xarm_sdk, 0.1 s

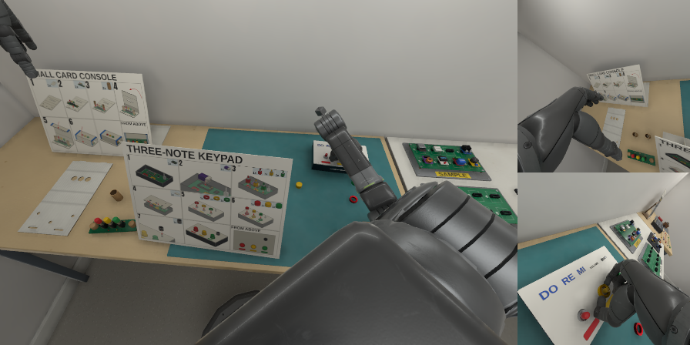R 308 -594 36, 0 0 -100, -38 -93 0, 12, tips 18 28 107, 17 65 108, 6 45 63, -10 42 56, -22 42 51. L 603 59 466, 0 0 -100, -100 0 0, 96, tips 15 12 123, 21 -106 124, 4 -106 125, -13 -107 122, -28 -104 102. Base. Head -35 52. Camera 56 -45 643, 49 -35 -80, -57 -82 0
right.set_servo_cartesian([307.9, -594.3, 36.2, 179.9, 0.0, -22.3])
right.set_gripper_position(109)
right.move_thumb(17.5, 28.0, 107.0)
right.move_index(17.4, 65.2, 108.4)
right.move_middle(6.2, 45.4, 62.5)
right.move_ring(-10.0, 42.4, 55.8)
right.move_little(-21.9, 41.7, 50.6)
left.set_servo_cartesian([602.7, 59.1, 466.5, -179.9, 0.1, -90.0])
left.set_gripper_position(850)
left.move_thumb(15.1, 12.0, 123.1)
left.move_index(21.1, -105.7, 124.2)
left.move_middle(4.0, -106.2, 125.3)
left.move_ring(-12.5, -106.9, 121.5)
left.move_little(-28.1, -104.4, 102.2)
base.move(0.0, 0.0, 0.0)
head.move(-35.1, 52.3)

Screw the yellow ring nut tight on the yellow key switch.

right.set_servo_cartesian([307.9, -596.4, 35.4, 179.9, 0.0, 3.0])
right.set_gripper_position(136)
right.move_thumb(16.5, 25.0, 106.9)
right.move_index(17.4, 66.4, 108.2)
right.move_middle(6.3, 45.0, 62.9)
right.move_ring(-10.1, 42.3, 55.6)
right.move_little(-21.4, 41.3, 51.0)
left.set_servo_cartesian([602.4, 58.9, 466.5, -179.8, 0.2, -90.0])
base.move(0.0, -0.1, 0.0)
